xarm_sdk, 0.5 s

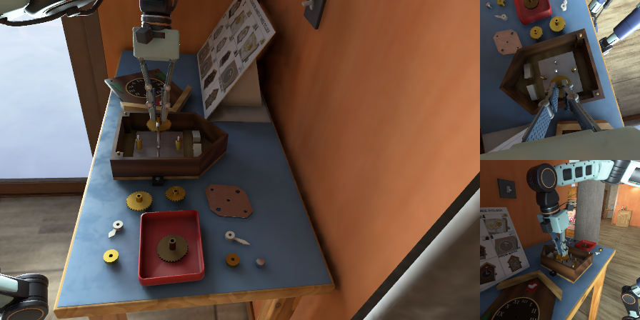R 507 282 92, -7 -37 -93, -98 18 0, 11. Camera 426 -377 540, 32 68 -66, 94 -32 13
arm.set_servo_cartesian([506.8, 281.6, 91.6, -179.9, -22.3, -100.4])
arm.set_gripper_position(70)

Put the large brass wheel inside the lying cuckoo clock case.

arm.set_servo_cartesian([506.7, 281.6, 82.0, -179.9, -22.3, -100.5])
arm.set_gripper_position(0)
